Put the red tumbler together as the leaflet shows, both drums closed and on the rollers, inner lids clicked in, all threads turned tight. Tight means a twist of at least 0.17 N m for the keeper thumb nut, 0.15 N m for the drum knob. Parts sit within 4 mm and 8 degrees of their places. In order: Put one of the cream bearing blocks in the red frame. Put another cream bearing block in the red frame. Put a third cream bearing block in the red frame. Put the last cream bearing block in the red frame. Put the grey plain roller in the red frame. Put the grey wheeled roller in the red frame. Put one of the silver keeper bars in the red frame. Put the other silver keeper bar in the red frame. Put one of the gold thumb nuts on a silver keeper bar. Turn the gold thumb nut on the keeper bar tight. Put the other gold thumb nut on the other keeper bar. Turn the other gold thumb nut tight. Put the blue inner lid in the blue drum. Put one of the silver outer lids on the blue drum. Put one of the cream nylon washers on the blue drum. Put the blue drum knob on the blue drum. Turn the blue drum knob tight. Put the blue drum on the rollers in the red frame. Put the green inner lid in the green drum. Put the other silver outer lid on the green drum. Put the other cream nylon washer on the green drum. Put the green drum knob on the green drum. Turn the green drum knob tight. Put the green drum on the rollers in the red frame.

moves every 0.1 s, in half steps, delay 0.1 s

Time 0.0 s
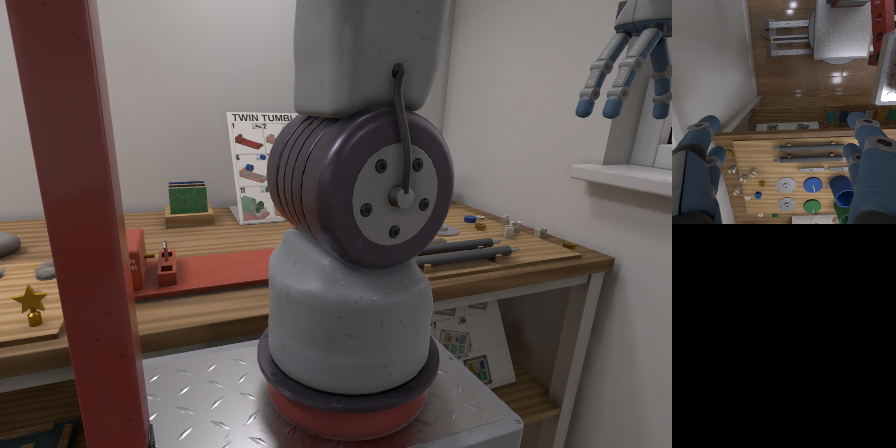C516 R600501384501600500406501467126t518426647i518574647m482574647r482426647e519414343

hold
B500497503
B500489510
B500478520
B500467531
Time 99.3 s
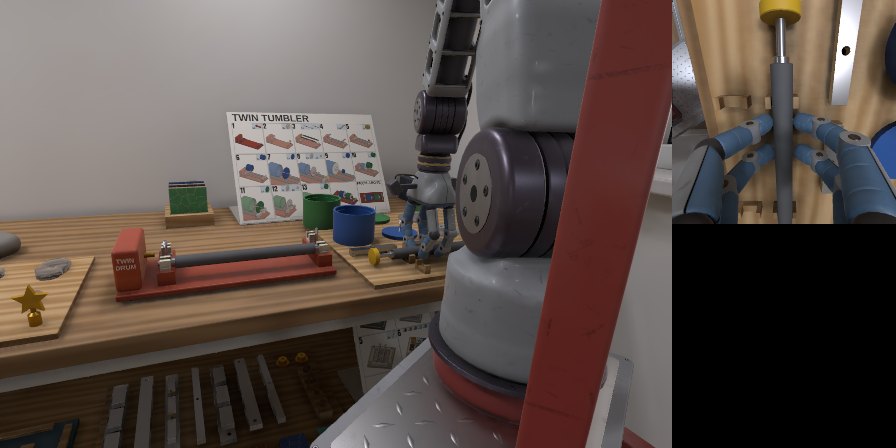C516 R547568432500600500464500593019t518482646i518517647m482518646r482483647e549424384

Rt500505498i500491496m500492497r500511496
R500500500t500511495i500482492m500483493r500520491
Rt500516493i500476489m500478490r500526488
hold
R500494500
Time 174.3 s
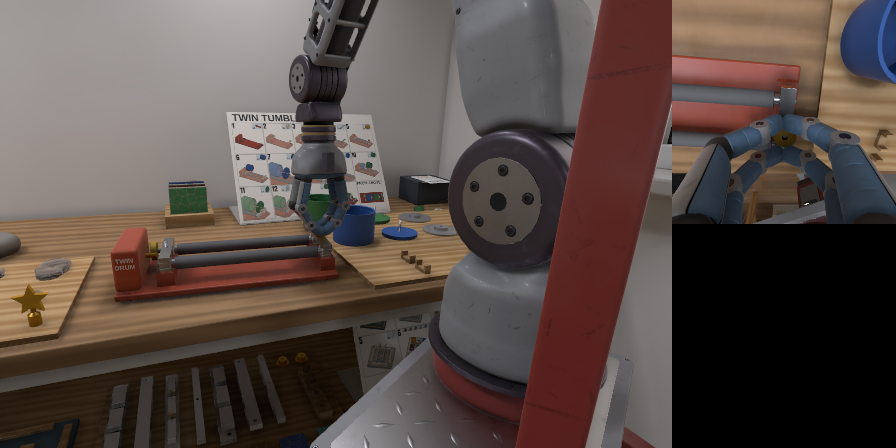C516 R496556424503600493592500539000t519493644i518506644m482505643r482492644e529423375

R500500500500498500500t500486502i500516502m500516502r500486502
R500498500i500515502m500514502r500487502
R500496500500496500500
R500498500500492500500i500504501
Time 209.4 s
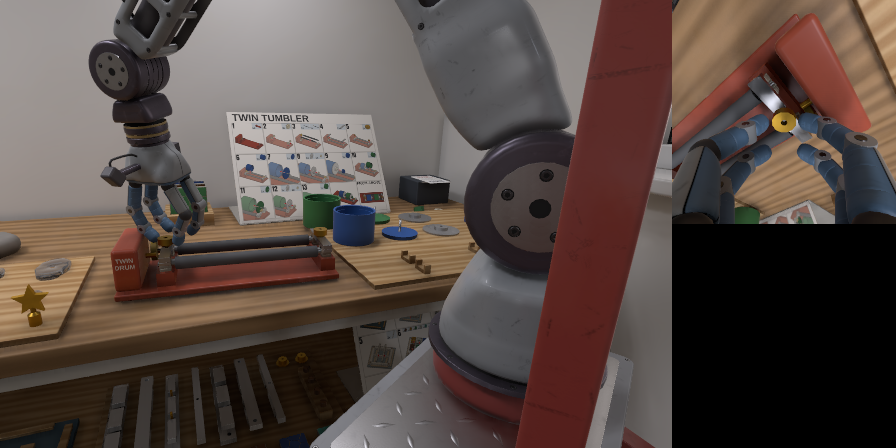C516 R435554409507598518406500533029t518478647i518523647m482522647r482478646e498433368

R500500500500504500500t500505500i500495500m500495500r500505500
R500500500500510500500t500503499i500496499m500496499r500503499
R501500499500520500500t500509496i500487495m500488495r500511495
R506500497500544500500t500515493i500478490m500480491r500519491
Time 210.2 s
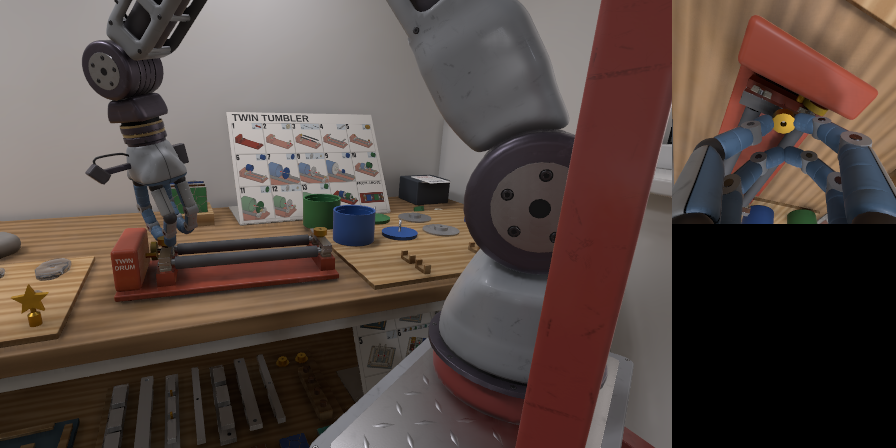C516 R437554408515598512436500577018t518483646i518517646m482505642r482494641e495435369

R504498487500610500500
R501500487500610500500
R498500487500610500500
R496498487500610500500
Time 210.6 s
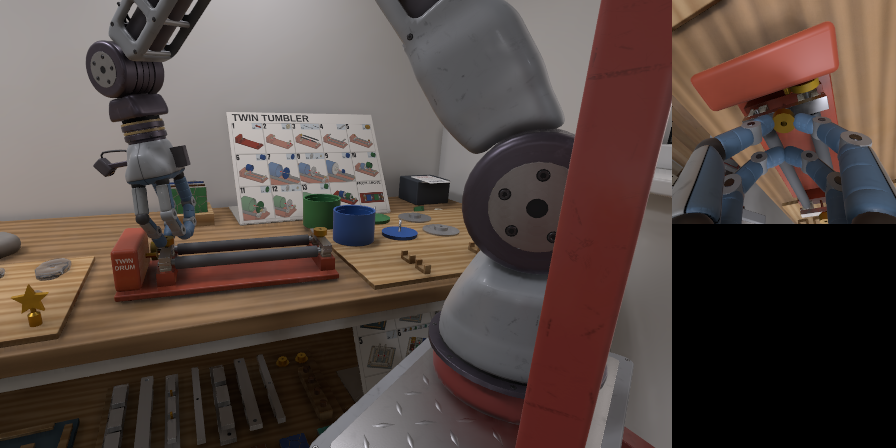C516 R438554404519598497512500599018t518483646i518517646m482506642r482494642e494437372

R493500487501610499500
R490500490501610499500
R490498493500606500500
R491500494501588501500
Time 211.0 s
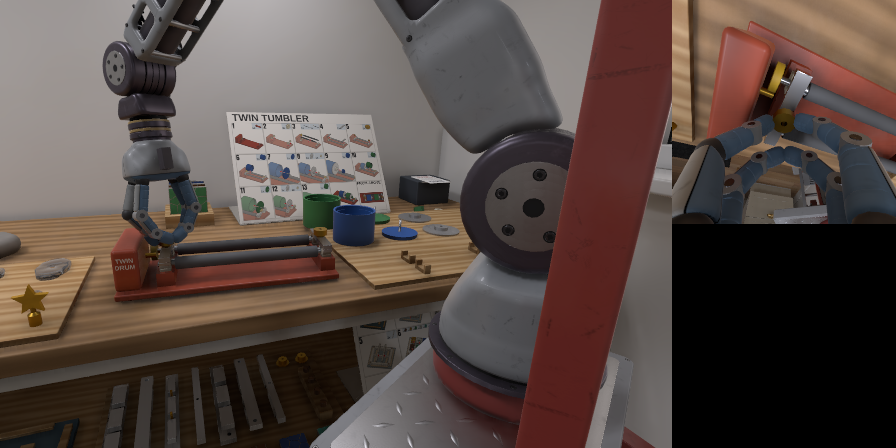C516 R436554402512598484581500558018t518484646i518517646m482506642r482494642e495437375

R491500497500566500500
R496498499500538500500
hold
hold
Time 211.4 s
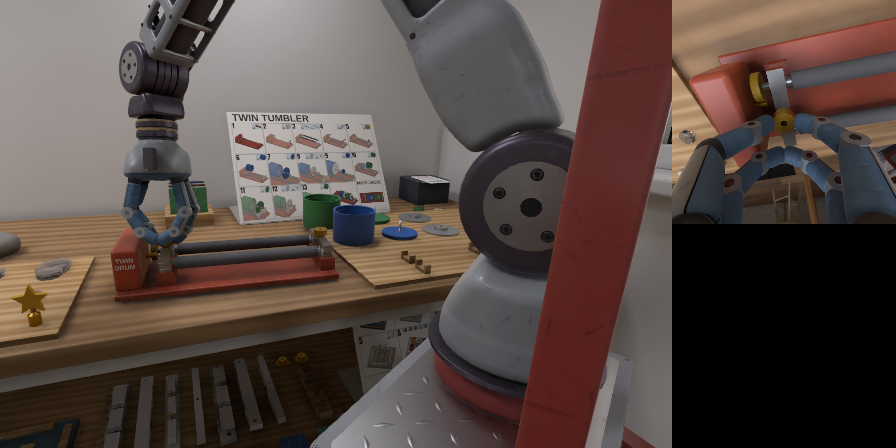C516 R434554401502598481599500511018t518484646i518517646m482506642r482494642e497435375

R500500500
Rt501512495i500481493m500491496r500509496
Rt500504499i500493498m500497499r500503499
R500500500500496500500t500499500i500501500m500501500r500499500
R503500500500484500500
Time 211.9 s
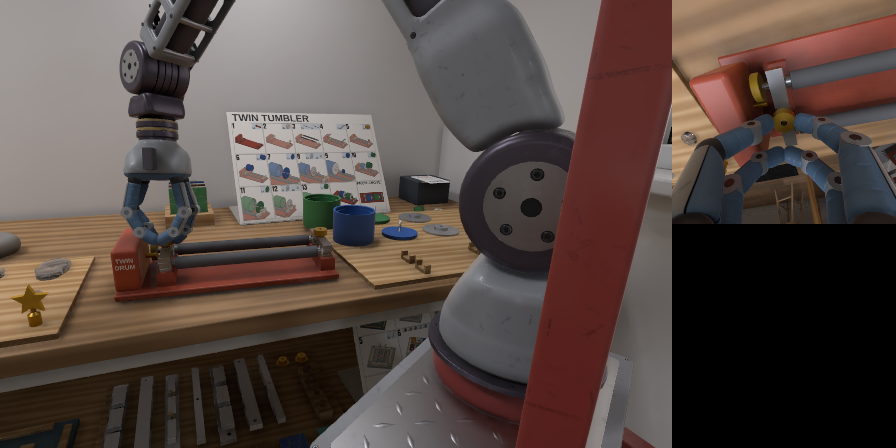C516 R434554401502598481599500511019t518483646i518518646m482506642r482494642e498435375

R504500501500468500500t500499500
R507500501500448500500i500500499m500501500r500499500
R509500503500430500500t500498500i500502500m500503500r500497500
R509500506500416500500t500497499i500503500m500503500r500497500
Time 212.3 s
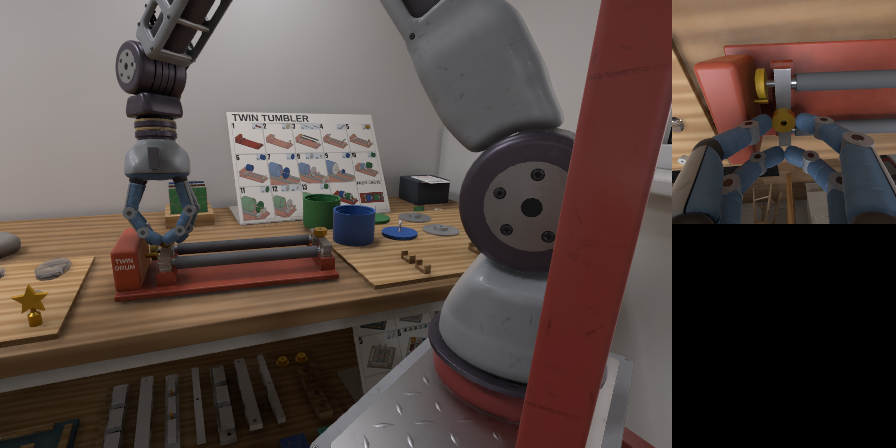C516 R435554401506598482594500534023t518481646i518520646m482507643r482493642e497436375

R509500508500404500500i500503500
R509500508500400500500t500499500i500501500m500507502r500493502
R506500511500400500500m500510503r500491503
R504500513500398500500t500500501m500510503r500490503
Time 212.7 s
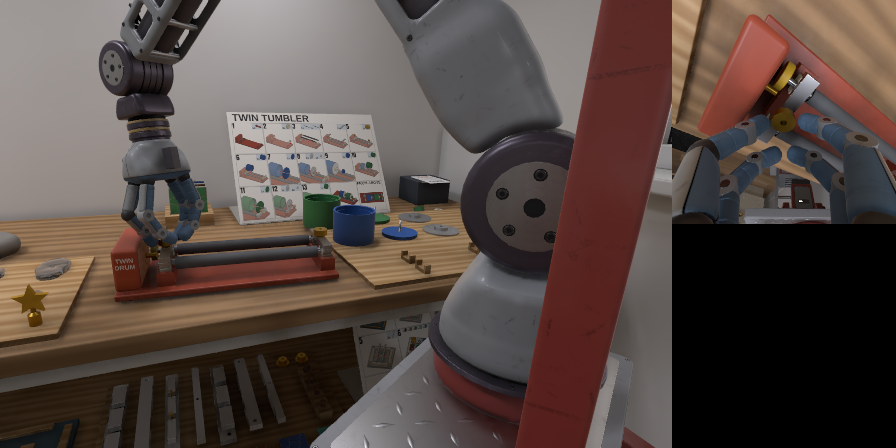C516 R437554403516598490551500586028t518478646i518522646m482511643r482489643e494437373

R500500511500398500500m500507502r500493502
R499498513500400500500
R497500511500400500500i500500501m500502501r500497501
R494500511500398500500
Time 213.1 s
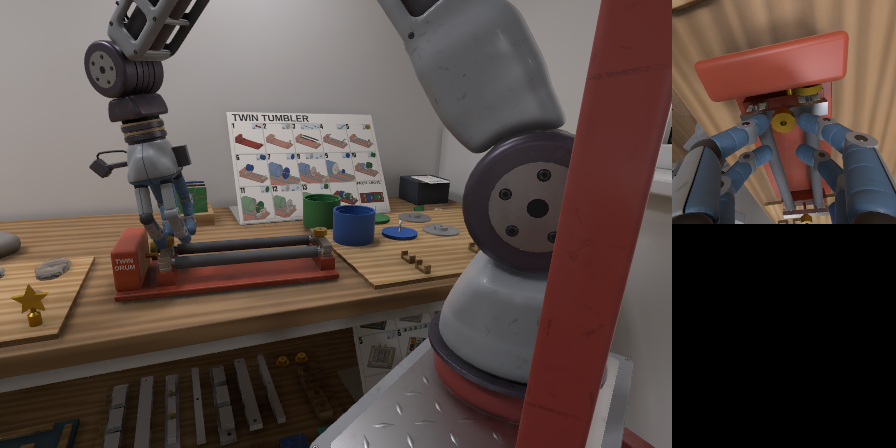C516 R438554406518598504478500598028t518478647i518522646m482521646r482479646e494436371

R492500511500398500500
R492500509500398500500
R489500506500402500500
R492500503500418500500
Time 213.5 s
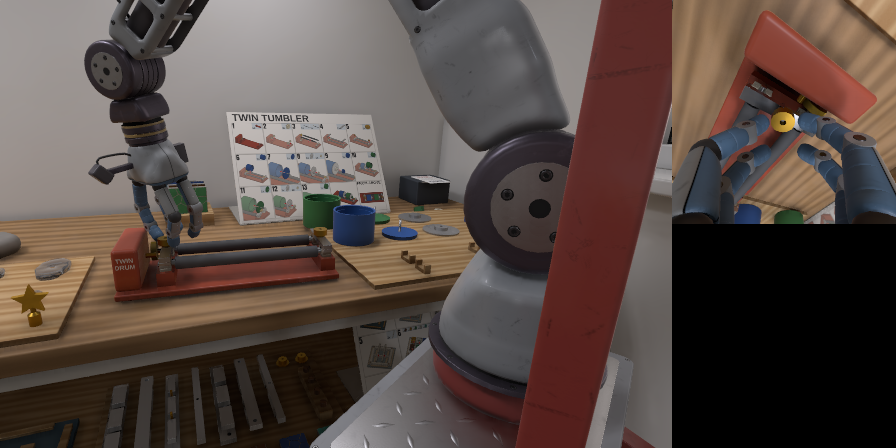C516 R436554409510598516416500555028t518478647i518522647m482522647r482478646e497434368

R493500502500438500500
R494500500500466500500i500501500
Ri500502500
R500502500i500503500
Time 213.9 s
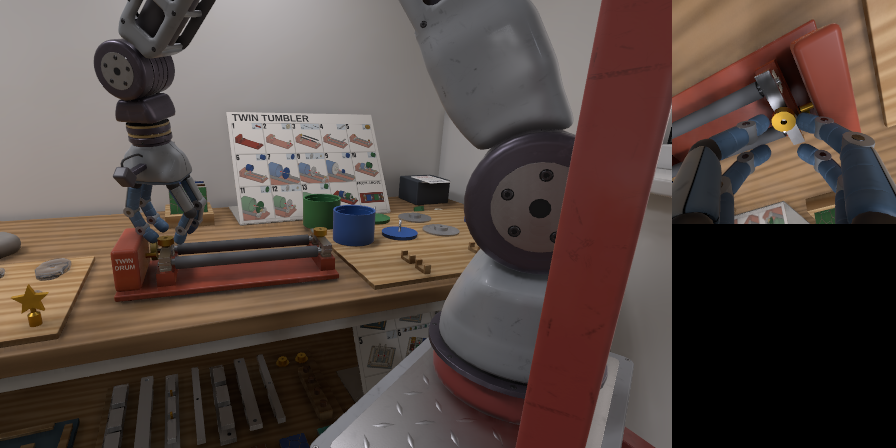C516 R434554409502598519401500511026t518478647i518520646m482522647r482478646e499432367

Ri500504500
Rt501502500i500500501m500498500r500501500
Rt501505500i500497501m500495500r500505500
R500502497t500505500m500495500
R501502499499502499500t500504500i500496500m500495500r500505500
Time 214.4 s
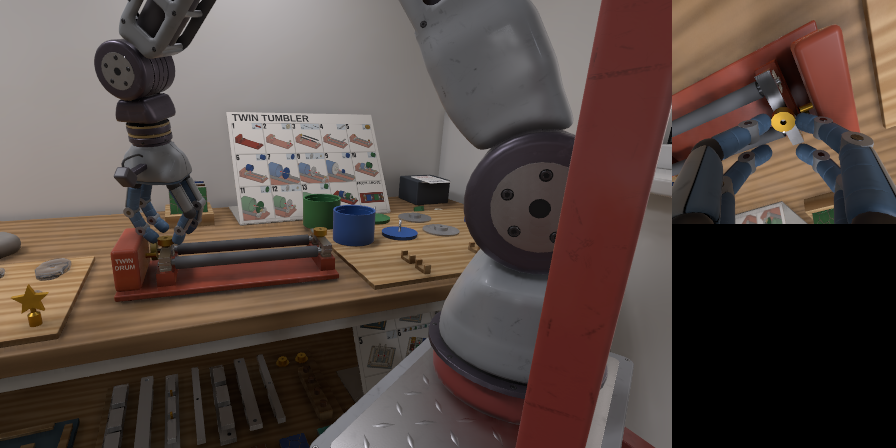C516 R434554409502598519401500511022t519481647i518519647m482519647r482480646e499432367

R501500499500504500500t500503499i500495499m500496499r500503499
R500500500500510500500t500509496i500485494m500488495r500512495
R503500500500520500500t500514494i500478490m500481491r500519492
R506500500500544500500t500509496i500486494m500491496r500509496
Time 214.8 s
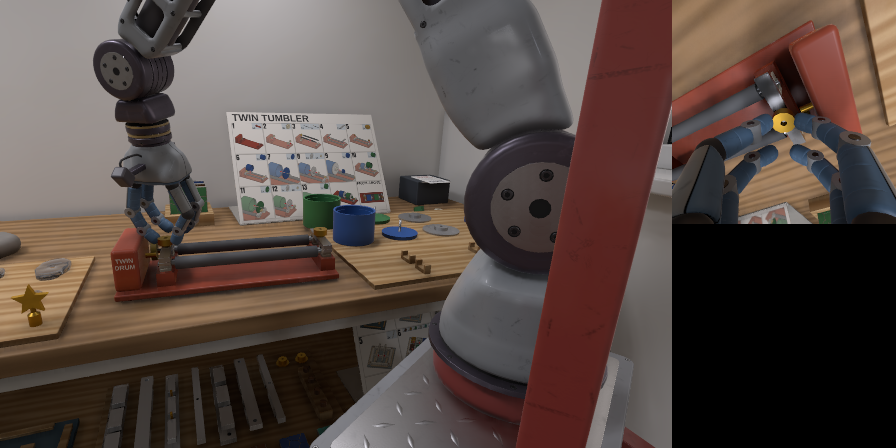C516 R434554409503598519401500517019t518483646i518517646m482510644r482489644e499432367

R508500497500568500500t500506497i500489496m500501500r500499500
R508500494501586499500t500507498i500488496m500501501r500499501
R510500493501598499500
R510500490500602500500t500509497i500485494m500497499r500503499
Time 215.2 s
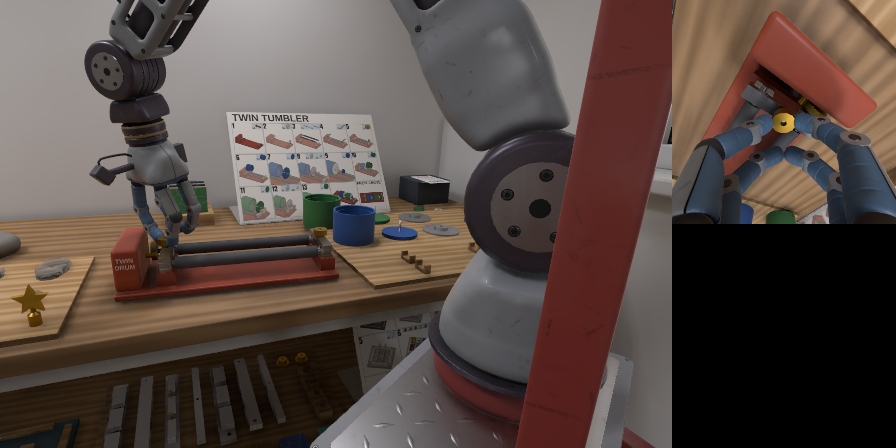C516 R436554408512598515424500565019t518482646i518517646m482507643r482492643e497434368

R508500489500604500500t500511495i500483493m500494497r500505497
R504500487500604500500t500512495i500480492m500493497r500507497
R501500487500604500500t500513495i500479491m500492497r500508497
R500500489500602500500t500515494i500475489m500490495r500510495
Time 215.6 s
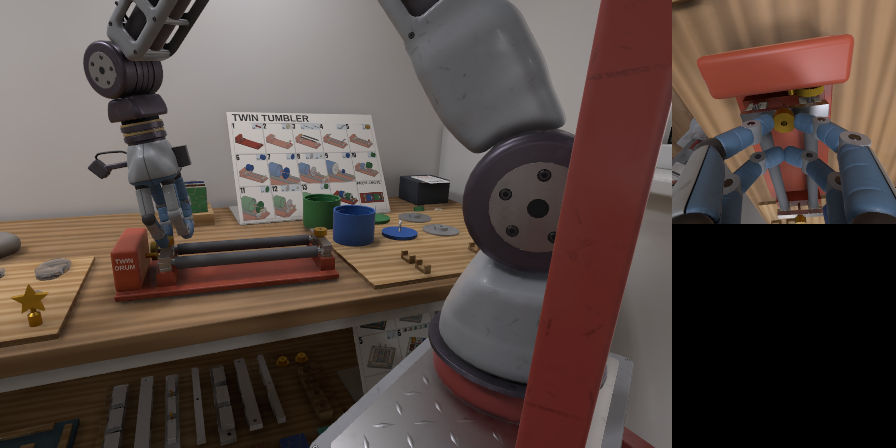C516 R438554405519598502492500600018t518483646i518517646m482506642r482493642e494436371

R498500487500602500500r500510495
R496500487500604500500i499477489
R491500489500604500500t500514494i499478490m500492496r500508496
R491500492500604500500
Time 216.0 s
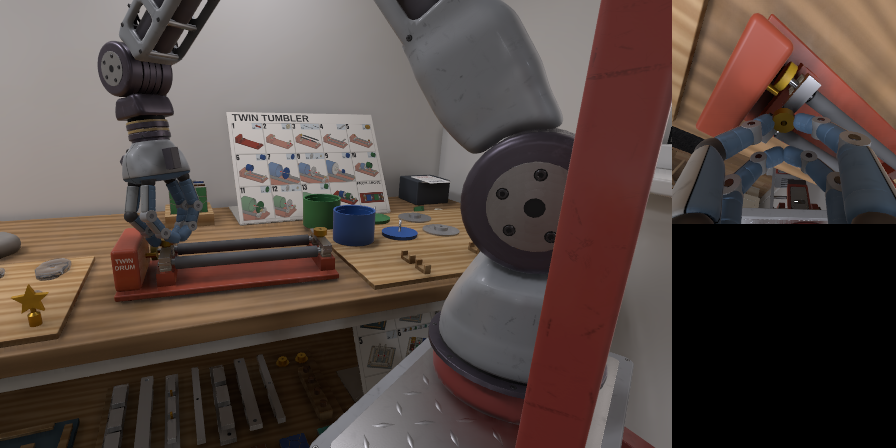C516 R437555402515598488564500577018t518483646i518517646m482505642r482494642e494437374

R490498493500600500500
R491498494500584500500t500511496i499482493m500495498r500505498
R493500496500562500500t500513495i499479491m500493497r500507497
R496500499500534500500t500514494i499478490m500492496r500508496
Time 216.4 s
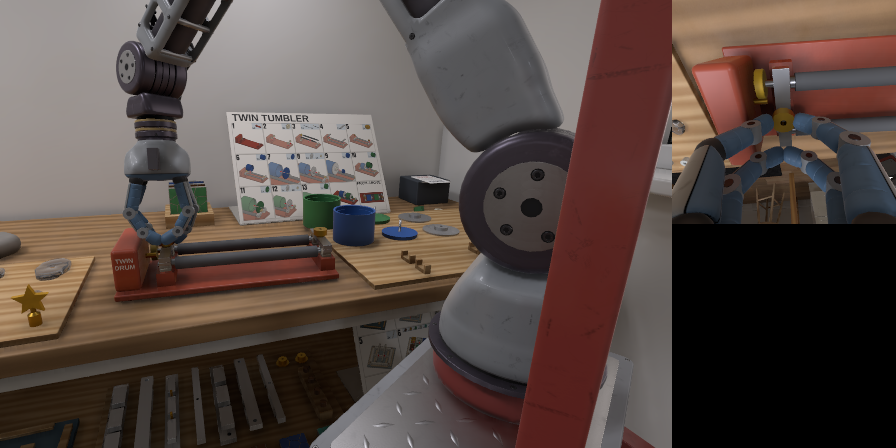C516 R435554401504598481598500520018t518483646i518517646m482505642r482493642e497436375

R499500499500512500500i499479491
Ri499479491m500493496r500507496
hold
Rt500510496i499484493m500494497r500506497
Rt500503499i500494498m500498499r500502499
R501500499500494500500t500499500i500501500m500500501r500500501
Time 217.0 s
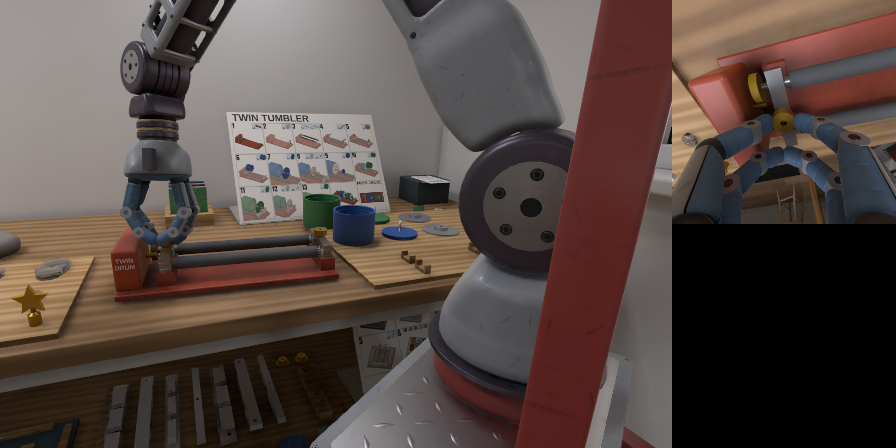C516 R434554401502598481600500509018t518483646i518517646m482505642r482493642e498435375

R503500500500482500500m500501500r500499500
R504500501500466500500t500499500m500501500
R507500501503446500500i500501500r500499500
R509500503503428500500t500497500i500503500m500503500r500497500
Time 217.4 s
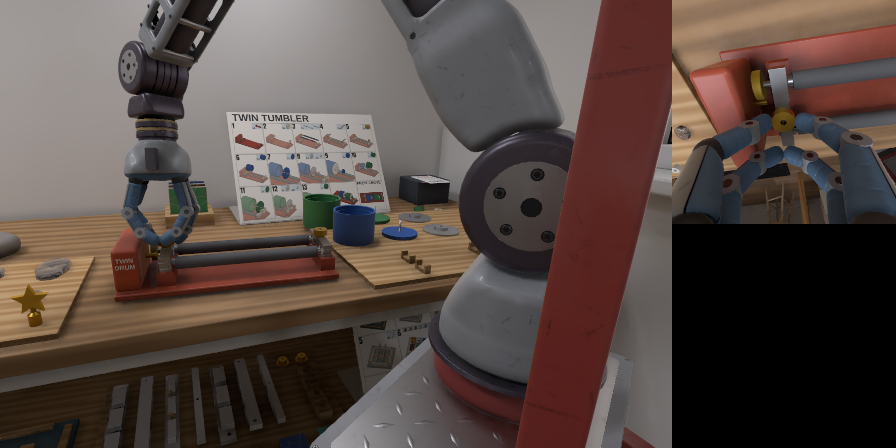C516 R435554401504598481598500522022t518481646i518519646m482507642r482492642e497436375

R510500504503412503500t500496500i500504500m500503500r500496500
R510502507504402504500m500503500r500497500
R509502511503396506500t500499500i500501500m500507502r500494502
R507502513503396506500m500510503r500492503
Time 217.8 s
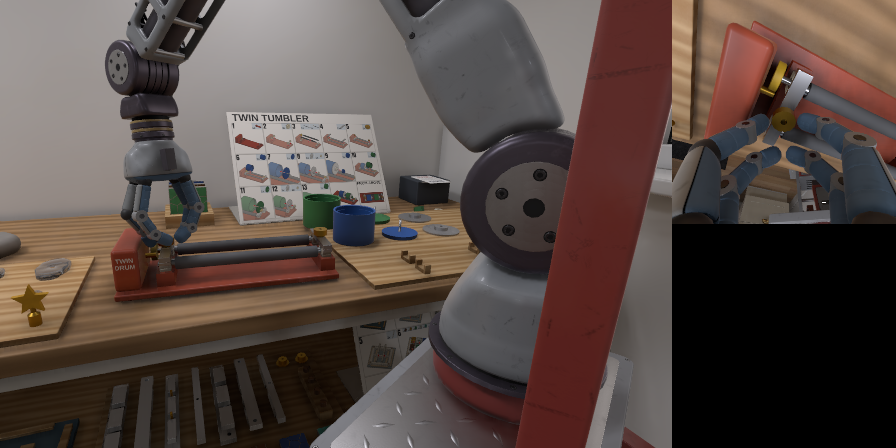C516 R437555402512599489566500575029t518477646i518522647m482510642r482489642e496436373

R506502514503396508500m500510503r500492503
R503502514500394508500m500507502r500494502
R499502516499394507500m500504501r500496501
R496500513499396507500r500497501
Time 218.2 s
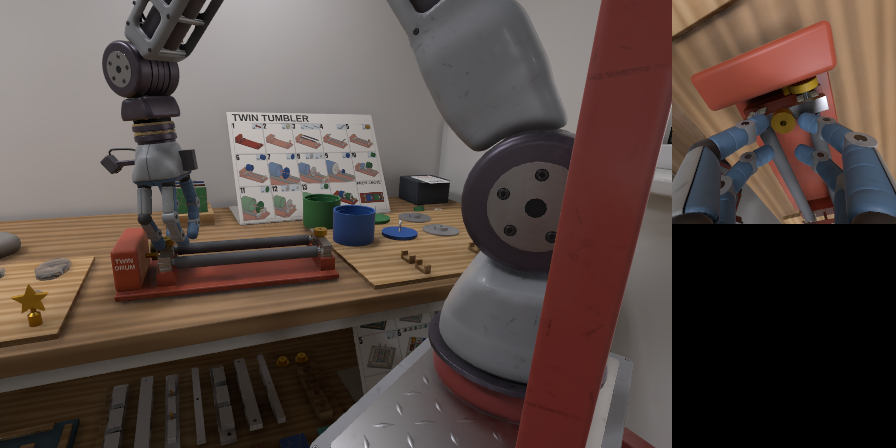C516 R438555405510599500493500600029t518477646i518522647m482520646r482481646e497434371

R493500513499396504500m500502501
R492500511499398501500
R492502509499414501500
R493500504500436500500
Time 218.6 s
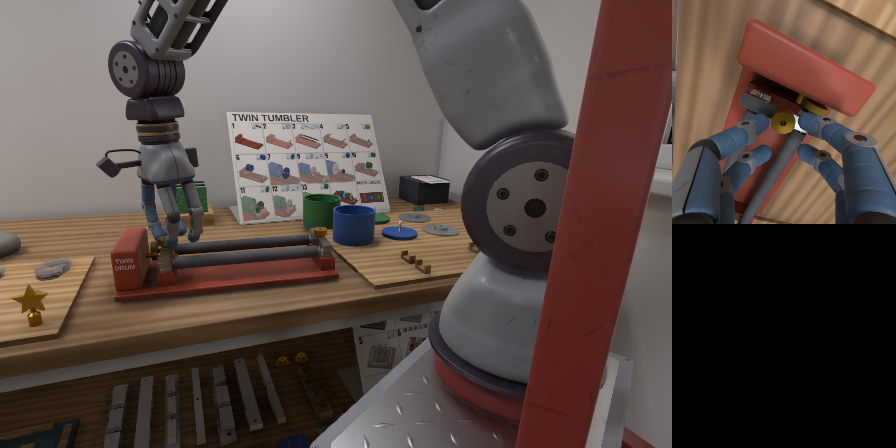C516 R437555408505600505425500566029t518477646i518522647m482522647r482478646e499433371

R496500501500466500500
hold
R500500500
R500500500500500500500
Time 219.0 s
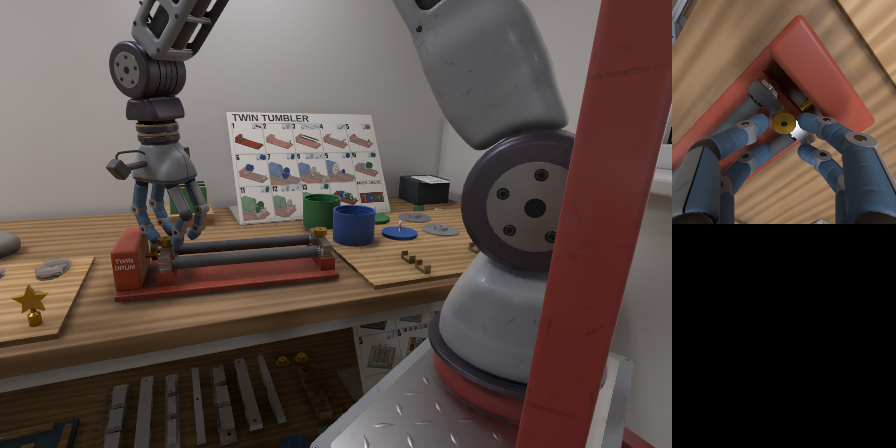C516 R436555409503600506409500541029t518477646i518522647m482522647r482478646e499433371

hold
R500500500t500501500i500498500m500498500r500501500
Rt500505500i500495500m500495500r500505500
Rm500495500
R500500500500502500500t500505500i500495500m500495500r500505500
R500500500500504500500t500502499i500495498m500495498r500504498
R500500500500510500500t500508497i500486495m500487495r500512496
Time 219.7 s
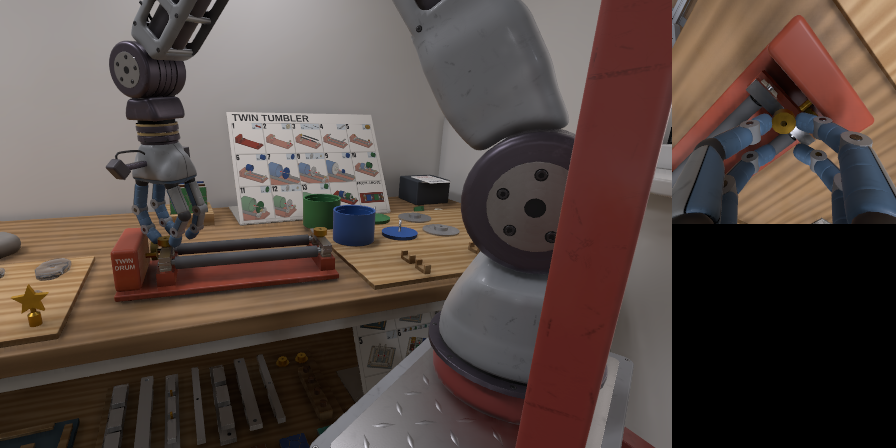C516 R436555409503600506409500542021t518482647i518519647m482517647r482483646e499433371

R501500499500520500500t500515493i500478490m500480490r500519491
R506500497500542500500t500516493i500477489m500481491r500519491
R508500494500564500500t500518493i500476490m500487494r500514494
R508498491500582500500i500476490r500512495
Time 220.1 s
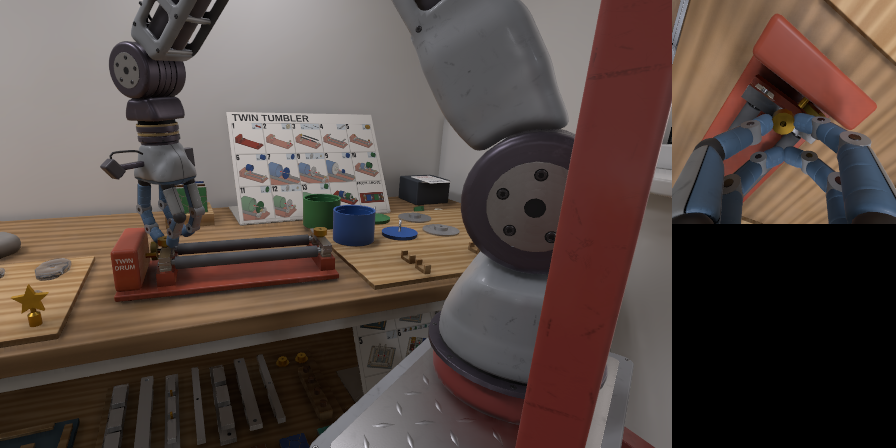C516 R436555409504600506421500562018t518483646i518517646m482505641r482494642e499433371

R508498489500592500500t500517493
R507500487500596500500
R503500486500598500500t500515494i500477490m500490496r500510495
R500500486500598500500t500514494i500479491m500491496r500509496
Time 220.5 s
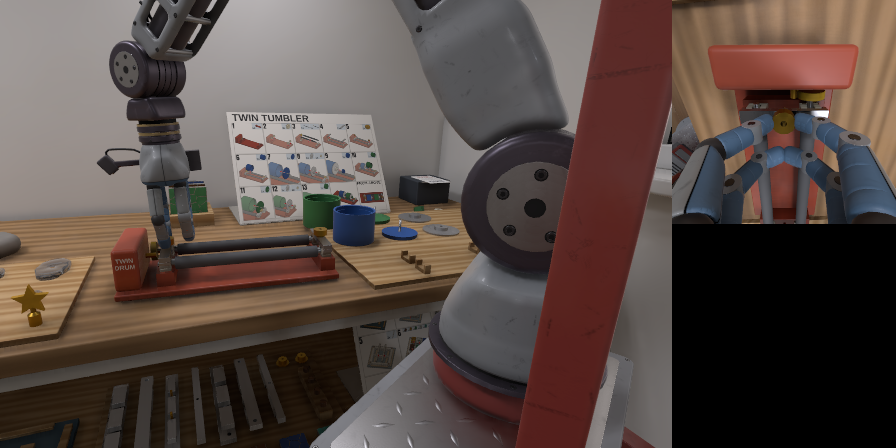C516 R438555406507600502478500598017t518484646i518517646m482505642r482494642e499433371

R500500486500598500500t500513495i500480492m500492497r500508497
R497500486500598500500i500481492m500493497r500507497
R493500487500598500500t501512495m500494497r500507497
R491500489500598500500i500482493r500506497
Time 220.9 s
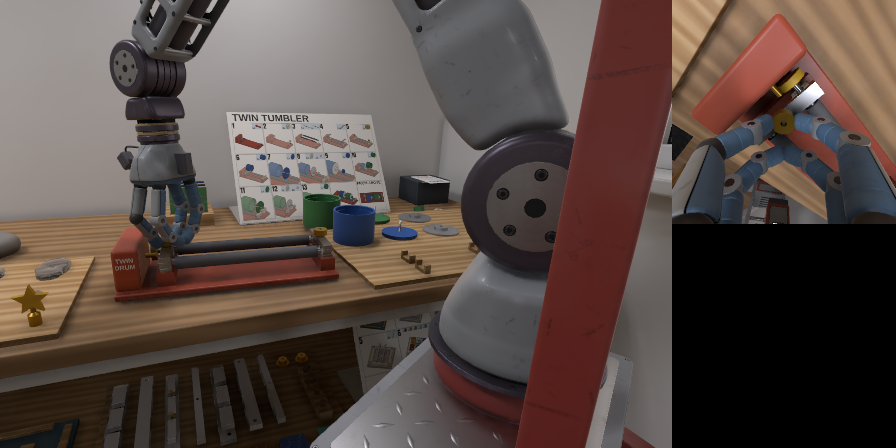C516 R437555403506600497550500587018t518483646i518517646m482505642r482494643e499433371

R490500490500596500500t500511496i500483494m500495498
R490500493500580500500t500511496r500505498
R493500496500560500500
R496500499500532500500
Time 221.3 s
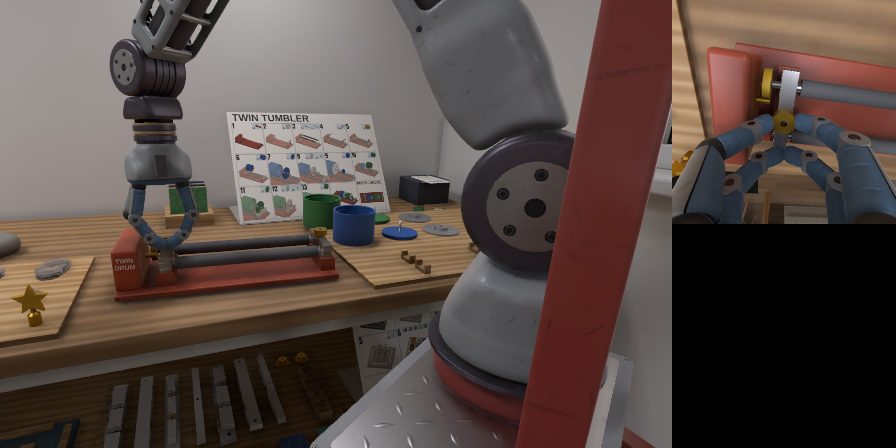C516 R435555401503600494592500540018t518483646i518517646m482506643r482494643e499433371

R499500499500510500500t500510496i500484494m500496498r500504498
Ri500485494
Rm500497499r500503499
Rt500507498i500489496m500498499r500502499
Rt500502499i500496499m500499500r500501500
R500500500500496500500t500499500i500501500m500500499r500500499
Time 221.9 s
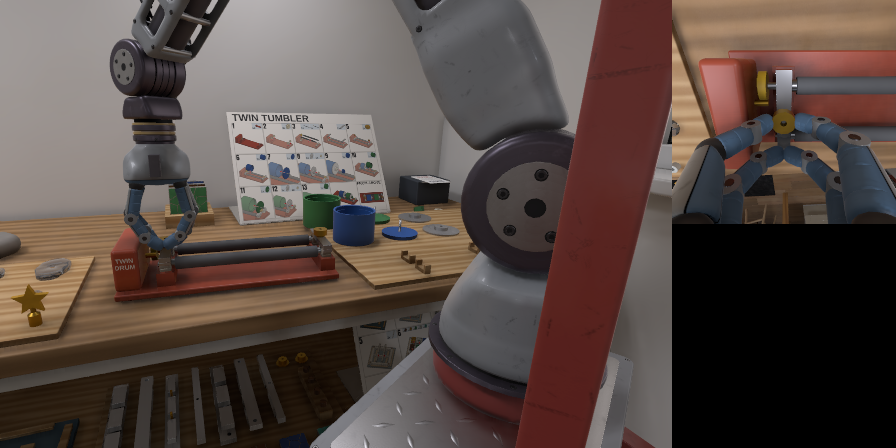C516 R435555401502600494595500531019t518483646i518517647m482506643r482493643e499433371

R501500501500484500500m500501500r500499500
R504500501499468499500t500499500
R507500504499446499500i500501500m500501500r500499500
R509500506499428499500t500497500i500502500m500503500r500497500
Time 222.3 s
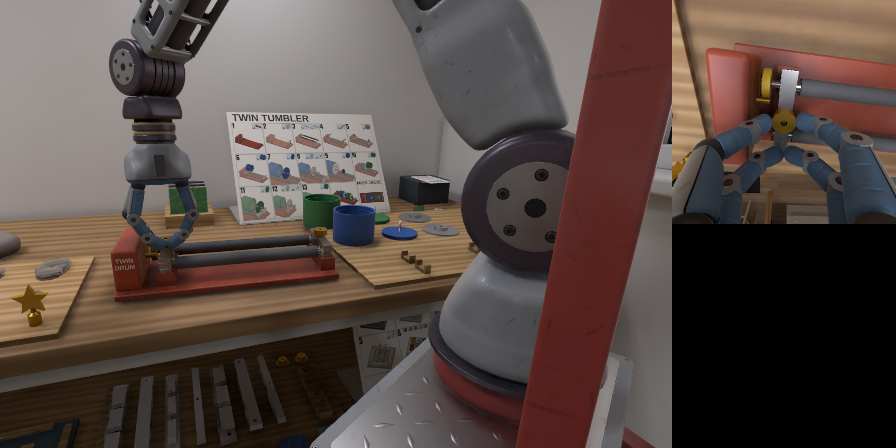C516 R436555401504600494588500547023t518481647i518519647m482507643r482492643e499433371

R507498510497410497500t500495500i500504500m500509502r500491502
R507498513496398496500m500512503r500489503
R506498514496392493500t500498500i500501500m500511503r500490503
R503498514498390493500t500501500m500507502
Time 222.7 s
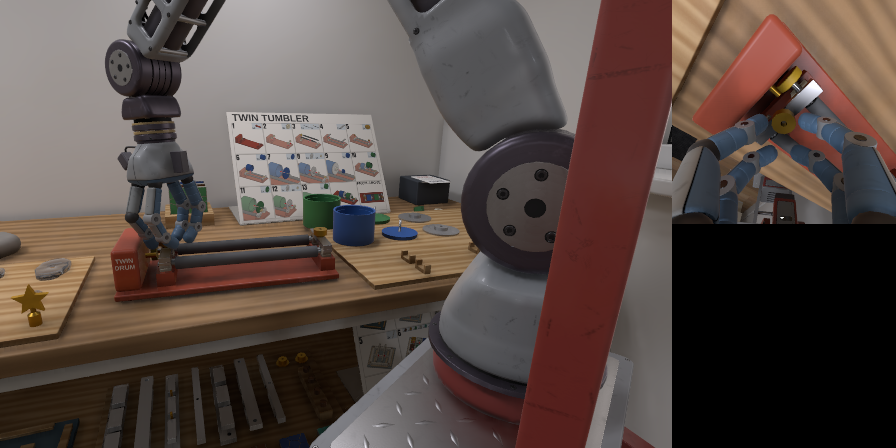C516 R438555403510599496537500593031t518476647i518523647m482516645r482483645e498434372

R499498516498392493500m500504501r500496501
R497498514501392493500
R493500513503392494500m500502500
R492498511503392494500
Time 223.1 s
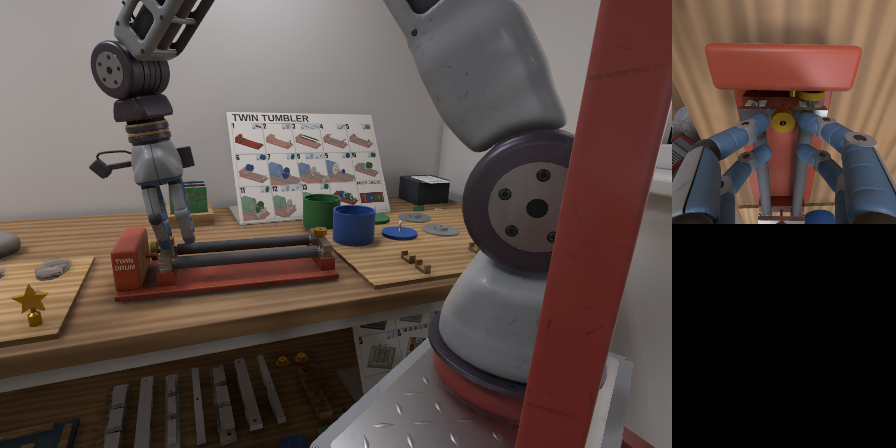C516 R438555407514599507458500591029t518477647i518523647m482521646r482478647e496435371

R490500510501392496500
R489498506501394499500
R490500504503412500500
R493500502500434500500
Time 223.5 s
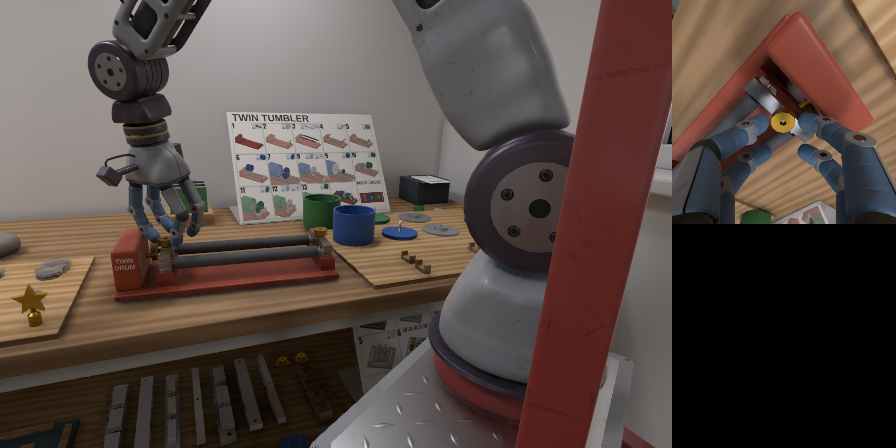C516 R435554409506598518406500534029t518478647i518522647m482523646r482478647e497433368

R494500500500464500500
R497500500500488500500i500503500
R499502499
Ri500504500
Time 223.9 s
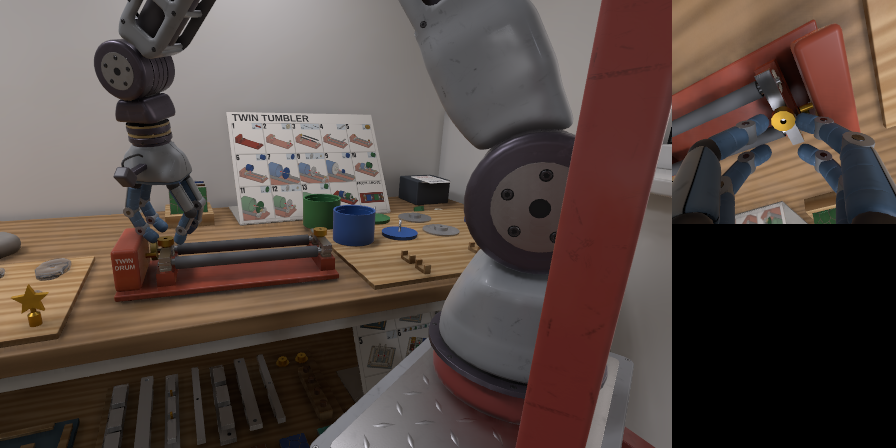C516 R434554409502598519401500511026t518478647i518520646m482523646r482478647e499432367

Rt500502500i500503501m500499500r500502500
Rt500505500i500502501m500496500r500505500
R500502497500502500500t500505500r500505500
R500502497500504500500t500505500m500496500r500505500
R500502497500506500500t500499500m500496501
R501502499499510499500t500506498i500492498m500493498r500508497
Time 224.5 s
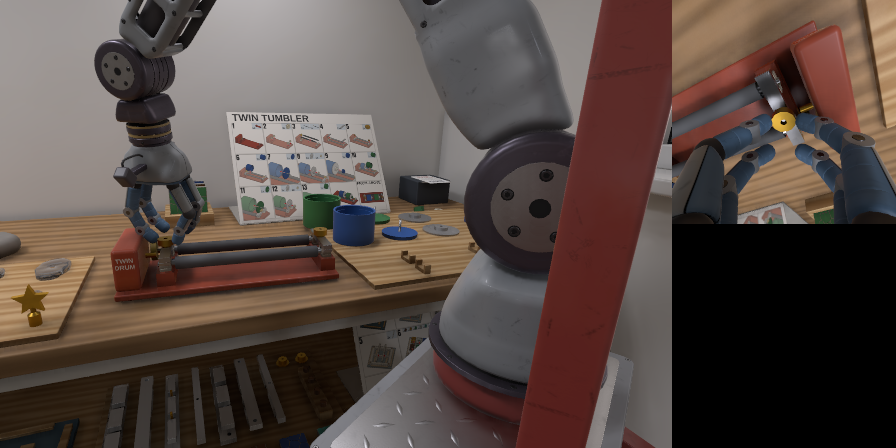C516 R434554409502598519401499512023t518481647i518520646m482519646r482483647e499432367

R501502499499520499500t500513495i500483494m500485494r500516493
R504502499501544499500t500518492i500476490m500479489r500522489
R507500498501566499500t500512495i500485494m500491496r500510496
R508500497500584500500t500507498i500491497m500502501r500498501
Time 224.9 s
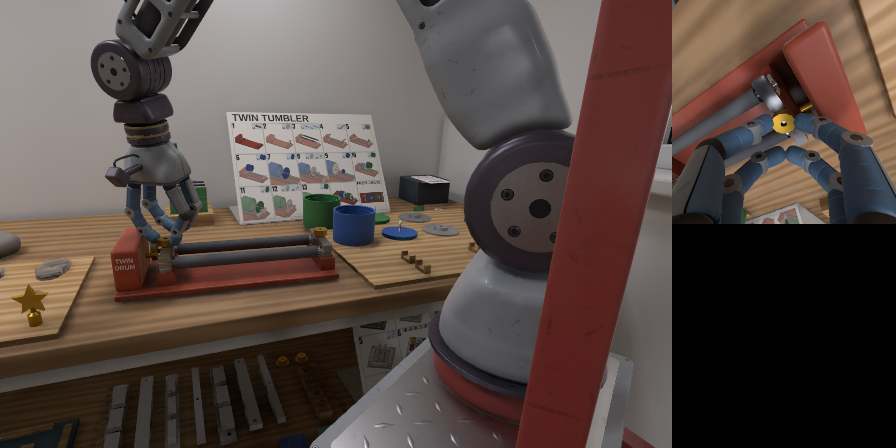C516 R435554409506598518404500530019t518483646i518518646m482507642r482495642e498433367

R510500493500596500500
R508500491500602500500t500509497i500489496m500499500r500501500
R507500490501602499500t500511496i500486495m500495498r500505498
R506500489501600499500t500512495i500483494m500493497r500507497
